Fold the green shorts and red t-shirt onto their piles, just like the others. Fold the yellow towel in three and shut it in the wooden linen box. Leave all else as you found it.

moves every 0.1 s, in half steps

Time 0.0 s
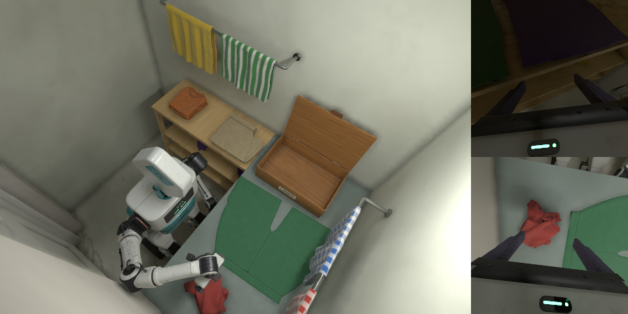C559 R488832292500600500559500581128e418790285 L500963367530571437421482442128e438903471

hold
B496500500
B485500500
B471500500
B458500501
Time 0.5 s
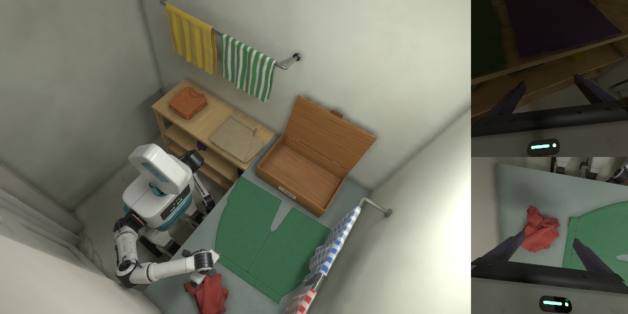C559 R481832297500600500559500581128e413790289 L494963372530572437421482442128e433903474

B448500501
B443500501
B441500501
B444500501
B450500500
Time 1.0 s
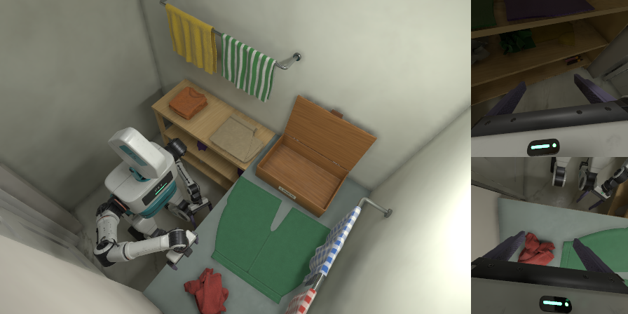C559 R457832316500600500559500581128e389790307 L469963391530571437421482442128e408903493

B459500500
B471500500
B486500500
hold
hold
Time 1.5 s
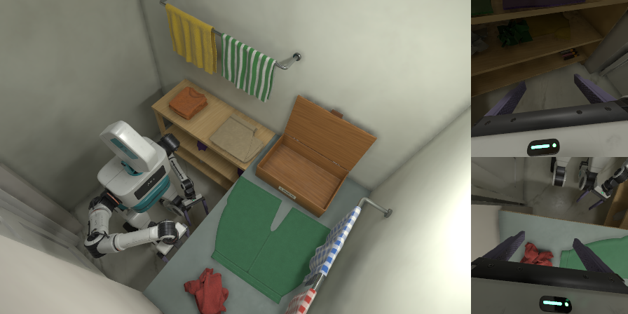C559 R448832322500600500559500581128e378790315 L460963397530571437421482442128e397903501

hold
hold
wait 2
R500494500e500494500 L500494500e500494500
R500484500e500484500 L500484500e500484500
R500474500e500474500 L500474500e500474500
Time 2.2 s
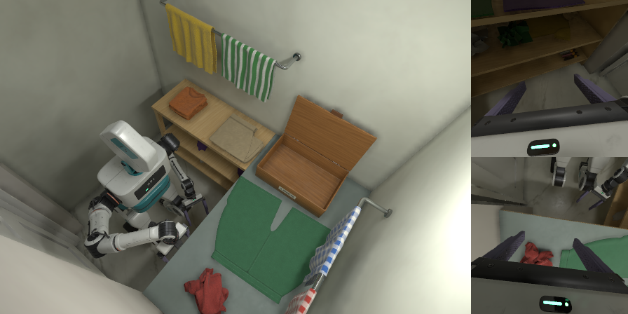C559 R448831322500600500559500581128e378788315 L460962397530571437421482442128e397901500

R500464500e500466500 L500466500e500464500
R500456500e500458500 L500456500e500458500
R500450500e502454504 L500448500e498456500
R500452500e502456504 L500452500e498458500
R500458500e500460500 L500458500e500460500
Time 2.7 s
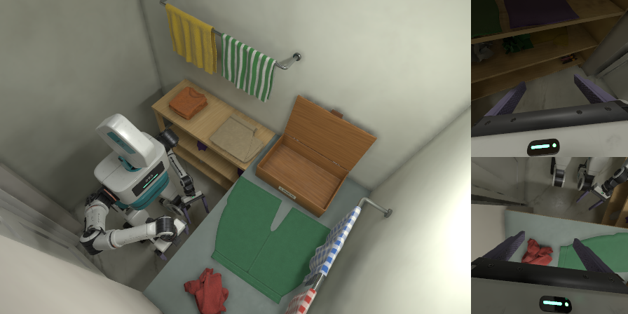C559 R448818322500600500559500581128e379777315 L460949397530571437421482442128e397890500

R500460500e500460500 L500460500e500460500
R500460500e500460500 L500460500e500460500
R500458500e500460500 L500458500e500460500
R500460500e500460500 L500460500e500460500
R500460500e500460500 L500460500e500460500
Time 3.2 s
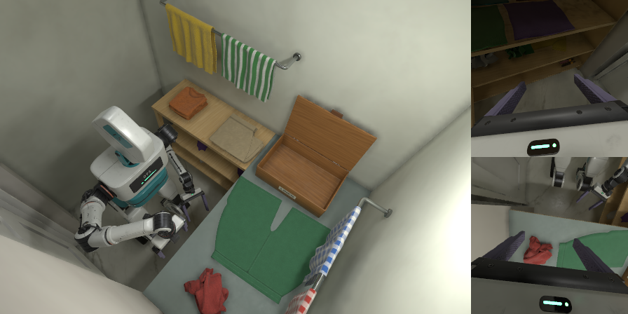C559 R448807322500600500559500581128e379766315 L460937397530572437421482442128e397879500

R500462500e500460500 L500462500e500460500
R500460500e500460500 L500460500e500460500
R500462500e500460498 L500462500e500460500
R500460500e500460498 L500462500e500460500
R500460500e500460500 L500460500e500460500
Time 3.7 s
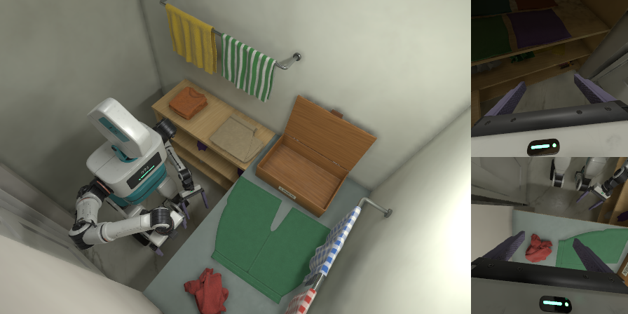C559 R448796322500600500559500581128e379755315 L460926397530572437421482442128e397868500

R500460500e500460500 L500460500e500460500
R500460500e500460500 L500460500e500460500
R500460500e500460500 L500460500e500460500
R500462500e500460500 L500462500e502460500
R500462500e500460500 L500462500e502460500
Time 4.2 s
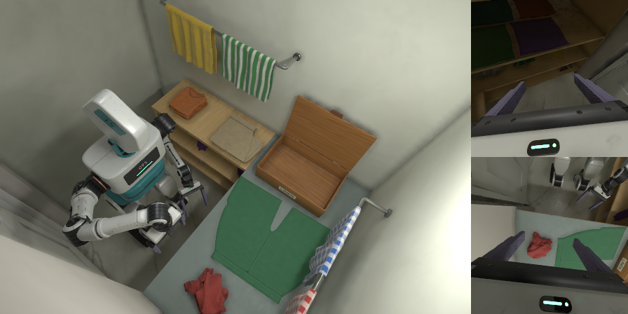C559 R448785322500600500559500581128e379744315 L460916397530571437421482442128e397857500

R500462500e500460500 L500462500e500460500
R500466500e498462498 L500466500e500460500
R500476500e496468496 L500476500e502466500
R500488498e498482496 L500486500e502480500
L500496500
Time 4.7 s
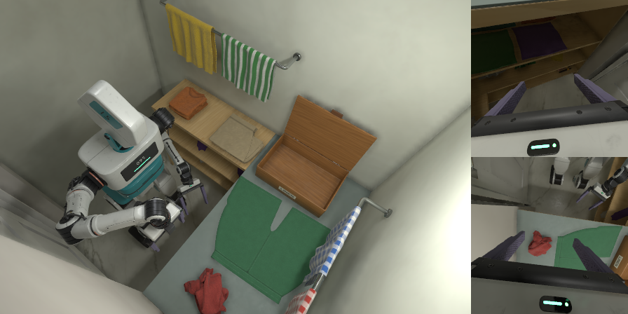C559 R448777322500600500559500581128e378735315 L460908397530572437421482442128e397848500

hold
hold
hold
hold
Le511500507
Le536500523
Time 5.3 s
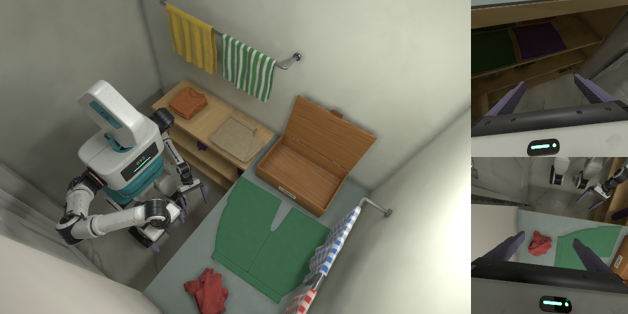C559 R448777322500600500559500581128e378735315 L460908397530572437421482442128e398848501

Le556500533
Le565498533
Le568494530
Le568492526
L500500500e562492521
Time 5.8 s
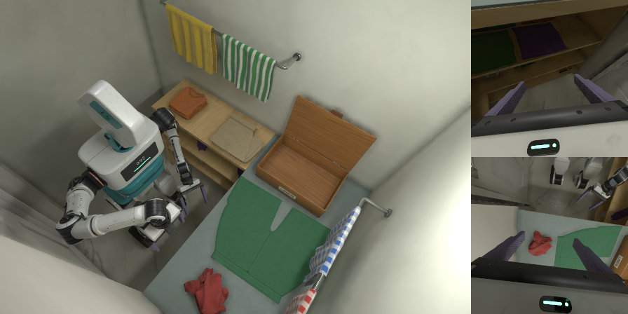C559 R448777322500600500559500581128e378735315 L460908397530572437421482441128e415847509

L504496500498500498500e535494511
L510490499498498496500e504498504
L518480499497494492500e482500499
L528468500493490485500e470500498
L538456501492488479500e458500495
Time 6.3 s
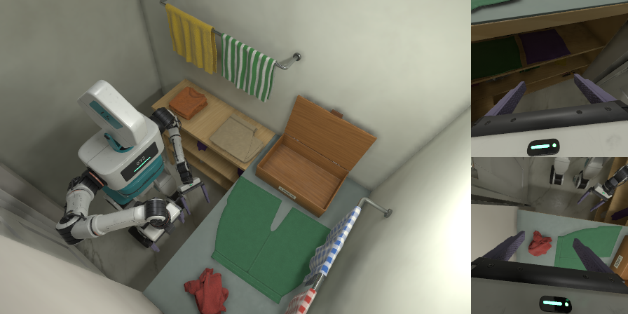C559 R448777322500600500559500581128e378735315 L464903397538567436422485439128e416846510

L548448504492486477500
L552440504490484475500
L554434506490484473500
L554432506490482473500
L553430508488482475500
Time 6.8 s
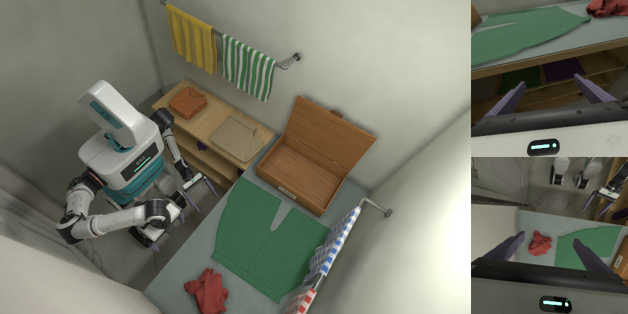C559 R448777322500600500559500581128e378735315 L478887398561550438430497429128e402846506

L551426510490484479500
L551420512493484485500
L551418514495484492500
L549418514495484494500
L551420516495484494500e522518476
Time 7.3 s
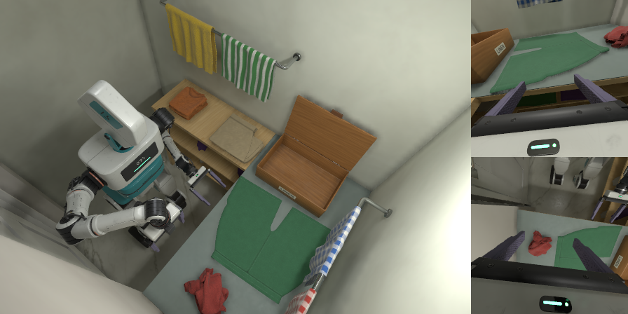C559 R448777322500600500559500581128e378735315 L492865402575538446442500419128e399849500

L555422517497484494500e534522471
L561430517500484502500e557530461
L567438517503484510500e581534446
L569442516507484515500e600532432
L569446516507486515500e605522422
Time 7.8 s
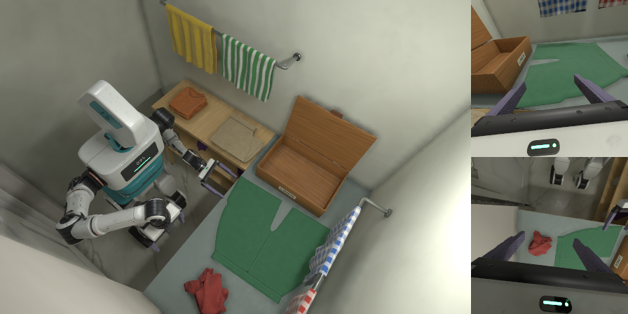C559 R448777322500600500559500581128e378735315 L509846407581542458454499411128e418856488

L571450516507486515500
L575454516507486515500
L577456516507486515500
L579460514507486517500
L579464514507486515500
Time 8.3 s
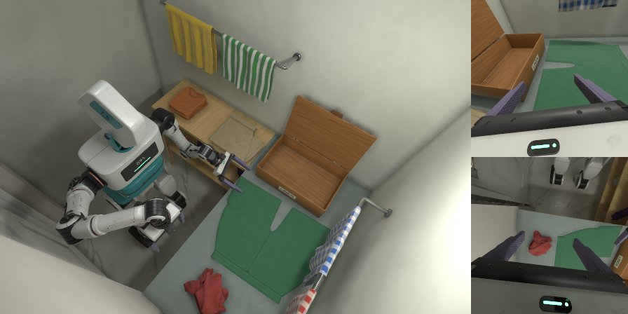C559 R448777322500600500559500581128e378735315 L530833411578555471466499406128e448855467

L577468514505488512500
L567474514505490510500
L553480510503492508500
L538488505502494504500
L522494502502496502500
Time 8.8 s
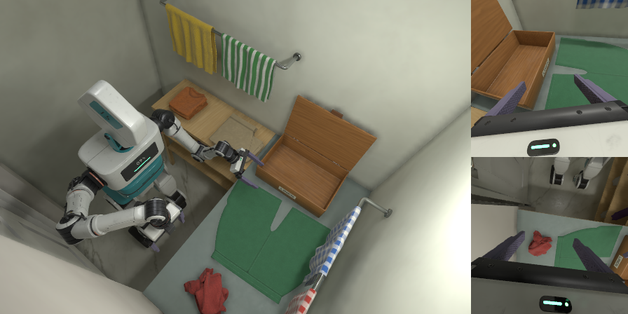C559 R448777322500600500559500581128e378735315 L547827414574564480474500403128e464845458

L510496501
hold
hold
R506508500 L498502502500500500500
R512516499498500498494 L496504504500502502494
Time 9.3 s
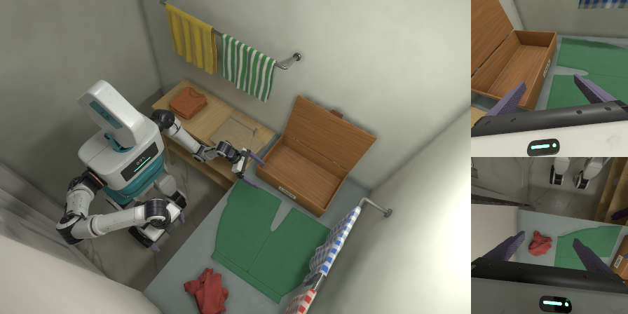C559 R449777322500600500559500581128e379735315 L548827414574564481475500403128e465845457

R524528498497500494500 L491506507502504502500
R535542495495500492487 L485510509502504504487
R545558494493498491500 L481514512502506506500
R555570494491498489491 L481520514502508506483
R558578497491498487500 L479524516503508506500
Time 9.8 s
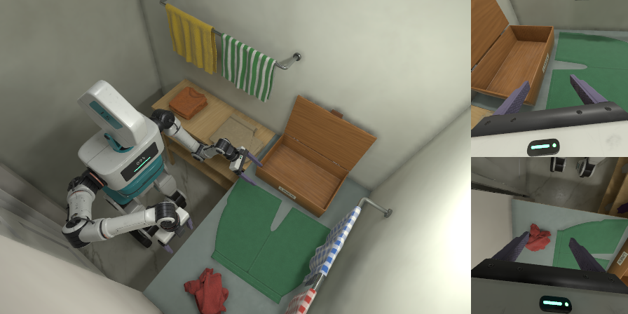C559 R459791321507600494558501581107e382740313 L544830417571567478470500405107e464846460

R556580497491500485493e517522493 L477526516503508506492
R554580496491500485500 L477528514503508508500
R552580498491498485492 L477532514503508508492
R550584500491498485500 L479534514501508508500
R548584502489498485492 L479534514502508506492
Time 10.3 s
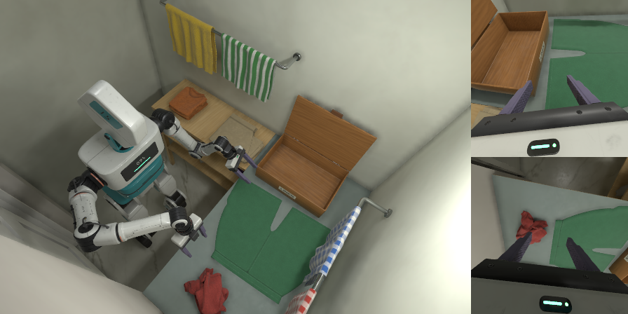C559 R473811320518597487557500582092e388748311 L538838421565572475463501407091e458850466

R546584504489498485500 L479536514503510506500
R544586506491498485491 L479538514503510508492
R542588507491498485500e526530504 L479540514503508508500
R540588507489500485491e527528508 L479542512503508506491
R535586509489500483500e529534508 L479544512503510506500
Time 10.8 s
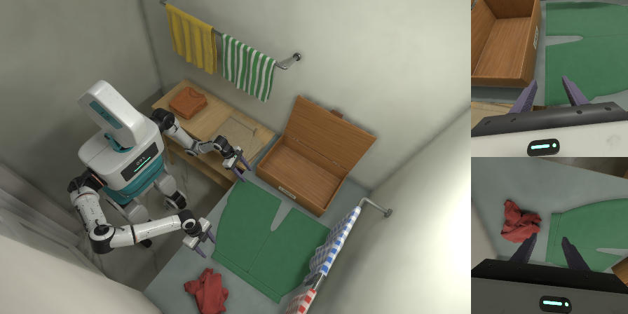C559 R486838322532592477556501583066e396757312 L531849425557577471455500411066e451853472

R533588511491498483491e529538508 L481548512503510506491
R531588511491498485500 L481550512503510506500
R529584510489498485495 L483550511503508506495
R523570508491498487500 L485546507502508504500
R515556507495500490500 L489538507502506504500
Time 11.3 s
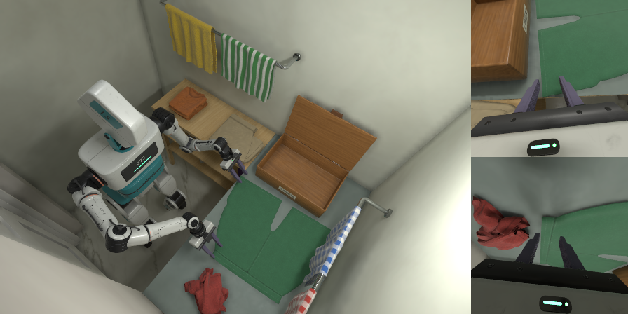C559 R494861325545584470555500584052e404768316 L527862428550581469447500415053e443855478

R510538505497500492500 L492526505
R508522503496500496500 L496514504502502502500
R504510500498500498500 L498506500
L500502500500500500497
L500500500500500500497
